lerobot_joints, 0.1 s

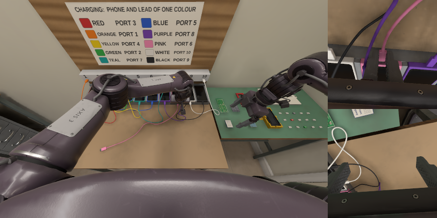R joints 101 83 -98 110 -84 14 35, 410 -361 176, 3 25 -97, -99 12 0, 110. L joints 82 -9 -104 56 -65 -21 154, 581 -97 50, 39 0 -92, 0 100 0, 11. Torso joints 738. Base. Head 0 55. Camera 127 -4 638, 57 0 -82, 0 -100 0
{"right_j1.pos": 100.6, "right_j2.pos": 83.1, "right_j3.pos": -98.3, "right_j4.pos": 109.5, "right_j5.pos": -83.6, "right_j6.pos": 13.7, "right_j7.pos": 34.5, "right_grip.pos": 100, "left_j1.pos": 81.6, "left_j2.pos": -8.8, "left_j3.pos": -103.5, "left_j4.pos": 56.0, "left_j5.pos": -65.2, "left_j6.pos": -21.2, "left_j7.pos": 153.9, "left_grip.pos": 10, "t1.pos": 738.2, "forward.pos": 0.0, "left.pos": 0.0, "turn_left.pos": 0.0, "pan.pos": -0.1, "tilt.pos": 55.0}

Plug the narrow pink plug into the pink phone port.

{"right_j1.pos": 100.5, "right_j2.pos": 82.8, "right_j3.pos": -98.3, "right_j4.pos": 109.2, "right_j5.pos": -83.6, "right_j6.pos": 13.8, "right_j7.pos": 34.5, "right_grip.pos": 100, "left_j1.pos": 81.4, "left_j2.pos": -9.6, "left_j3.pos": -103.7, "left_j4.pos": 53.6, "left_j5.pos": -64.6, "left_j6.pos": -20.5, "left_j7.pos": 152.4, "left_grip.pos": 0, "t1.pos": 738.1, "forward.pos": 0.0, "left.pos": 0.0, "turn_left.pos": 0.0, "pan.pos": -0.1, "tilt.pos": 55.0}
